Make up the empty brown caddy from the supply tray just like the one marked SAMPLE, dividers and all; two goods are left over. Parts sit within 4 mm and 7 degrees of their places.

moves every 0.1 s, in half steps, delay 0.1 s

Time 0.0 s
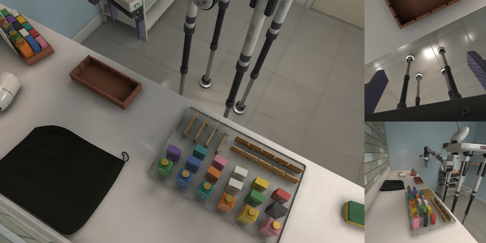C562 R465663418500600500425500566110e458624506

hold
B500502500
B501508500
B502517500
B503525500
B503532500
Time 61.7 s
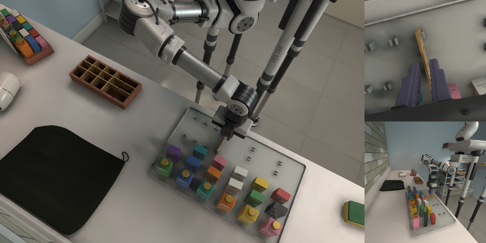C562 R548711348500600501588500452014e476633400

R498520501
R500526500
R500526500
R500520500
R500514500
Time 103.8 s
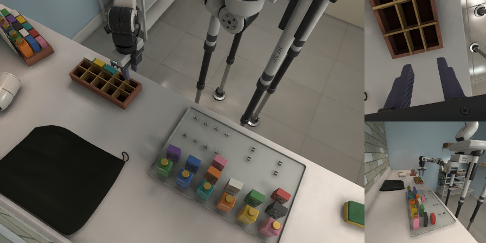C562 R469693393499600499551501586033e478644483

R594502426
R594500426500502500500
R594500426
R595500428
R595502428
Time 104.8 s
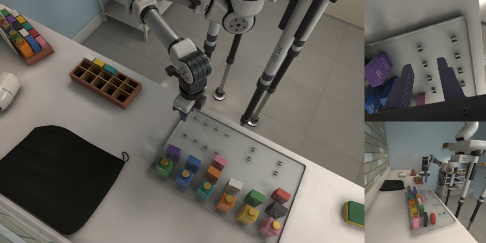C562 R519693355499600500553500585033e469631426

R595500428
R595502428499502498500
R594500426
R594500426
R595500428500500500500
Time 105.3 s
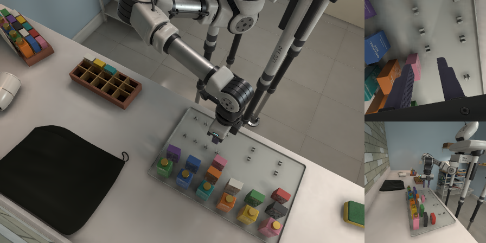C562 R541694338500600500554500584033e477629401

R595500428
R594500426
R593500427
R593502427500502500500
R593502427
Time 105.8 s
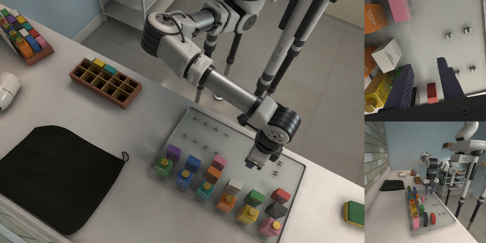C562 R565693320500600501554499584033e495629376

R593506427
R588516431
R567540447
R543564466
R518562484497502499500
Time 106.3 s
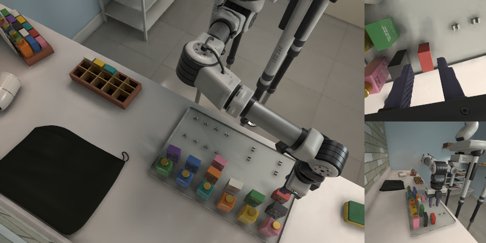C562 R588697303500600501555499584033e517634358

R505544493
R497520499
R498508501
hold
hold
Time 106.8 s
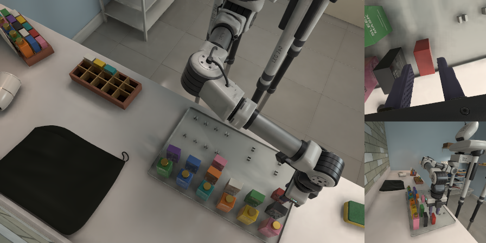C562 R590707301500600500556500583033e519639356

hold
R500510500
R500520500
R500526500
R499522498
R500518500
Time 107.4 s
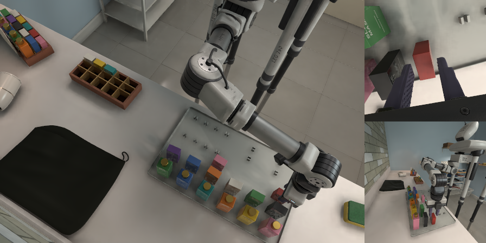C562 R590710301500600500556500583033e519640356

R500512500
R500506500
hold
R500500500500500500467
hold
hold
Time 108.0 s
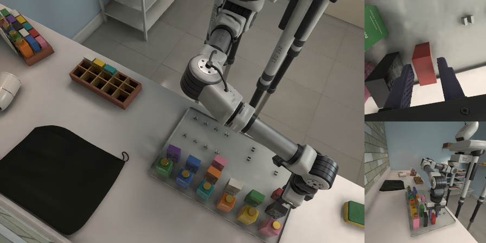C562 R590713301500600500556500583033e519641355

hold
hold
hold
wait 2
R500488500
R498472501
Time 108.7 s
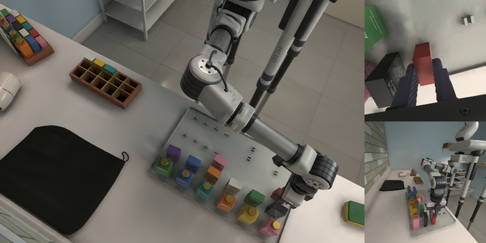C562 R590712301500600500556500583021e519641355

R490444507
R477428517
R451432537500498500500
R428452556
R414472568
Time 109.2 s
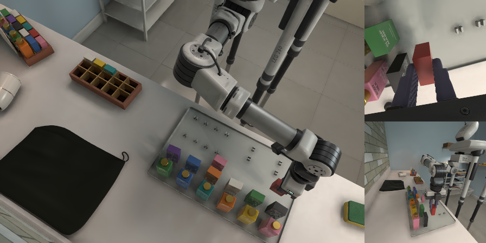C562 R583699306500600500555500584021e514634360

R409480572
R407484573
R407486573502498499500e416492585
R409488572e416522582
R407488573e421530586
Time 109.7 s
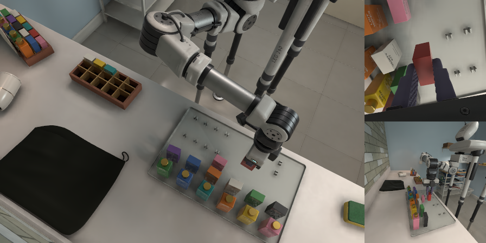C562 R560694324501600500554500584021e492629379

R406488571e429520593
R406488571501498502500
R407490573
R407492573
R407492573
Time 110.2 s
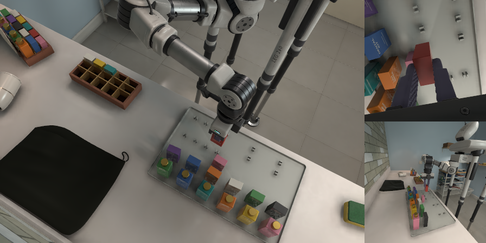C562 R537691342500600499553500585021e474633403

R407492573
R407492573500498500500
R407492573e490504627
R407492573
R407492573
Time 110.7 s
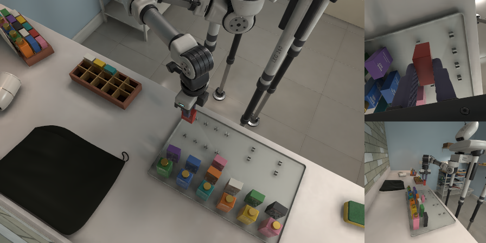C562 R513689360500600499553501585021e467636435

R409490572
R408490571503498501500
R407492573
R407492573
R407492573
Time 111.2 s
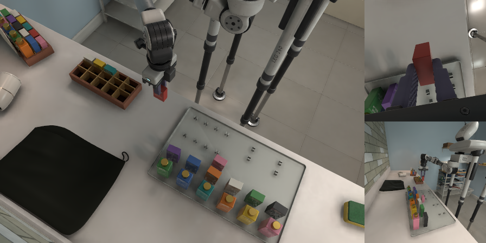C562 R490687378501600500552500586021e470641463

R407492573e535504581
R409492572500498500500e544480576
R409492572e546470566
R409494572e538488555
R414504568
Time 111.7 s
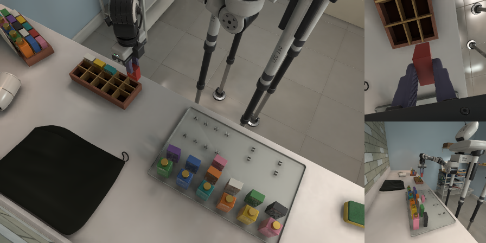C562 R467684396501600499551500586021e479640484

R433532553
R455558535501498502500
R477558517
R492540506
R500520500
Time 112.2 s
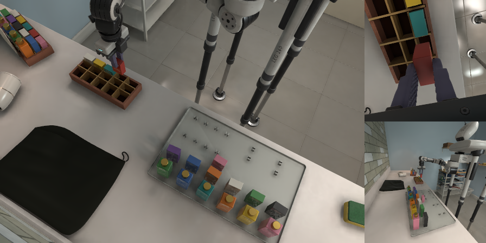C562 R454694406500600500550500587021e483646491

hold
hold
hold
R500516500
R500532500
R500536500
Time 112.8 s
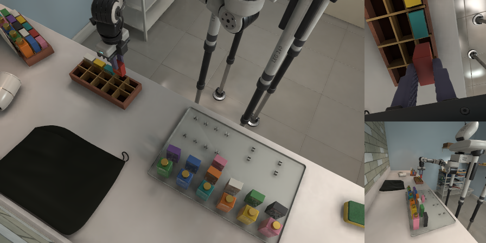C562 R454698406500600500550500587021e483649492

R500530500
R500528500
R500532500
R500534500
R500534500
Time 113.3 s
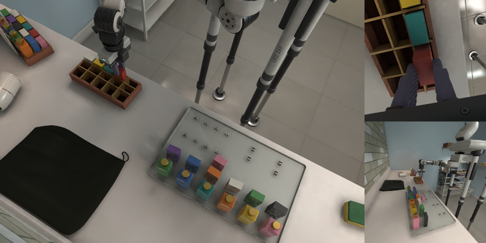C562 R454705406500600500550500587021e483652492

R502530499
R500522500
R500512500
hold
R500500500
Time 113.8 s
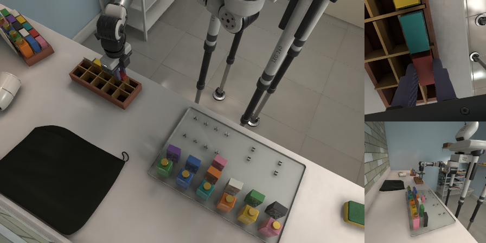C562 R454712406500600500550500587021e483655492

hold
hold
R500500500500500500512
hold
hold
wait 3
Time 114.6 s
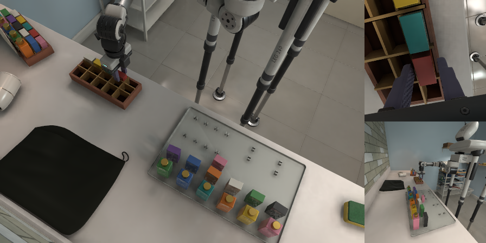C562 R454712406500600500550500587033e483655492

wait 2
R500488500
R500472500
R502442499
R506422495
R529422474
R554438452500502500500
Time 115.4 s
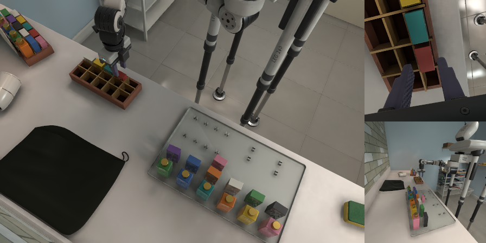C562 R454701406500600499550501587033e483650492

R573466433
R582488423
R587500421
R587500421499502498500
R585500422
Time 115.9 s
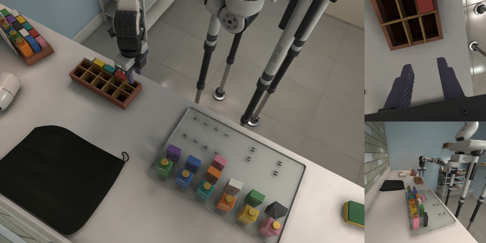C562 R472693390500600500551500586033e477642480

R585500422500502500500
R587502421500502500500
R587502421
R586500419
R585500422499502498500
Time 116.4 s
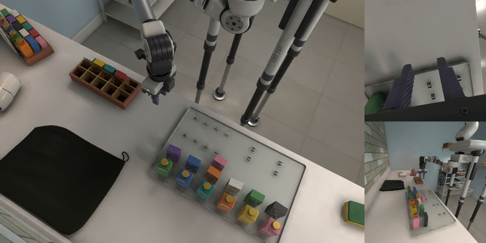C562 R494693370500600500553500585033e469637457

R585500422
R585502422
R587500421500502500500
R587502421
R587500421
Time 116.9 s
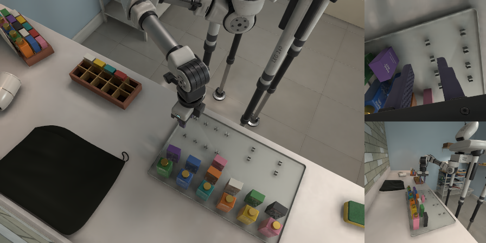C562 R516694351500600501554499584033e468632427

R585502422
R585506424498502501500
R580518429
R562542445
R538562464
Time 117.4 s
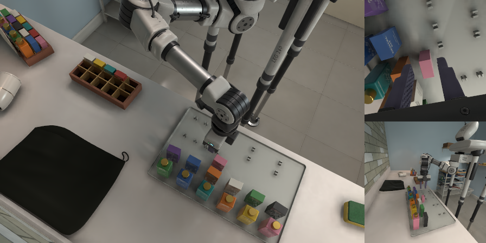C562 R538695331499600501555500583033e478630398

R515560485
R504542495
R500520500
hold
hold
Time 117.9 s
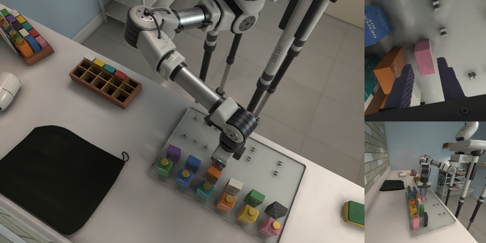C562 R543707327500600500555500583033e480636390

hold
R500510500
R500520500
R501526502
R500524500
R500518500
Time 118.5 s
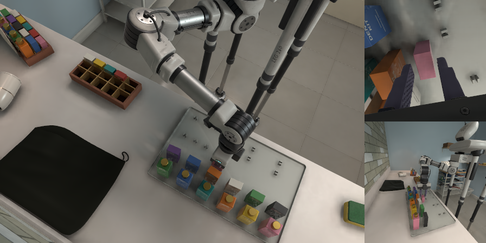C562 R543711327500600500555500583033e480638390

R500512500
hold
R500504500
hold
R500500500500500500467
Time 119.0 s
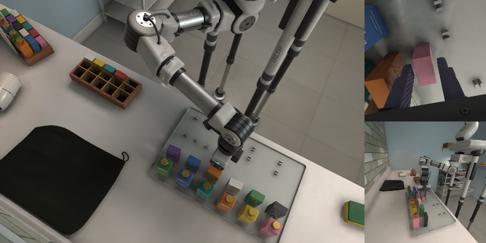C562 R543713327500600500555500583033e480638390

hold
hold
hold
hold
hold
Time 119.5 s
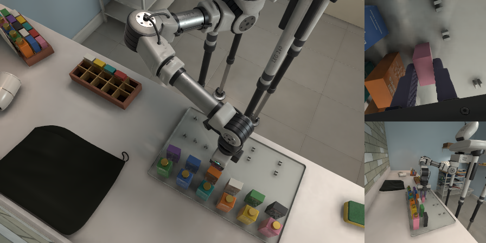C562 R543713327500600500555500583022e480638390

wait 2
R500486500
R498468501
R489442510
R476426524
R449432549
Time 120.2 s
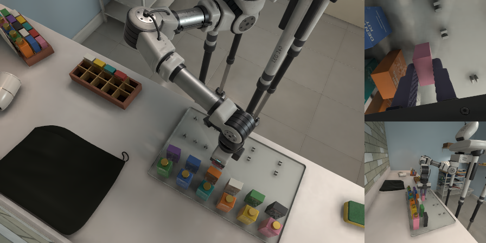C562 R542707327500600500555500583021e480635391

R428454569502498499500
R414472581
R411480585502498499500
R411484585
R411484585500498500500
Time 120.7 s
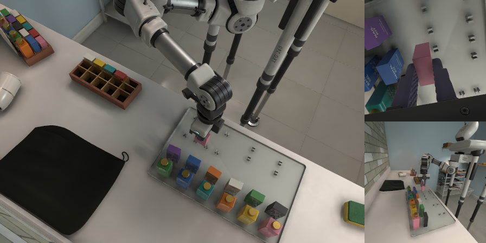C562 R525695344500600500554500584021e471630416

R411482585
R411482585e496520626
R411482585503498501500e506518619
R412484582e513520615
R410482583e521518613
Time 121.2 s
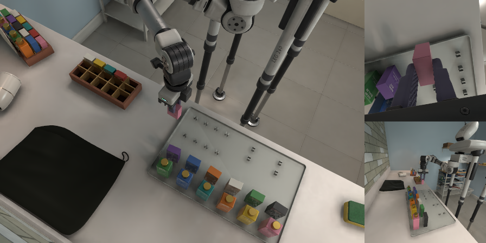C562 R502691365500600500553500585021e468634449

R411484585500498500500e527522608
R411482585
R413484584501498502500
R413484584503498501500
R416492580
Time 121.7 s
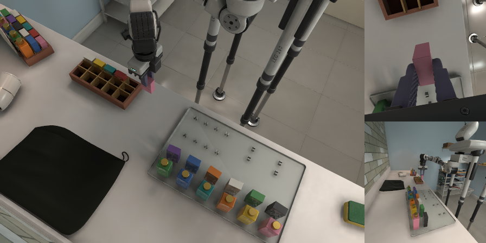C562 R480686386500600499551500586021e475639476

R430522566500498500500
R450552547
R474558523
R490542507
R500522500
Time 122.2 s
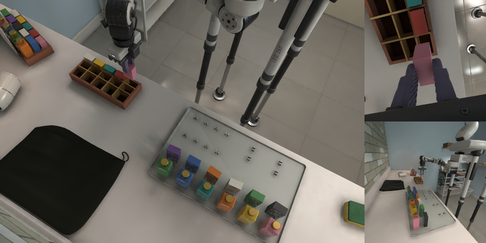C562 R464693400501600500550500586021e481647489

hold
hold
hold
R500518500
R501534502
R503536501
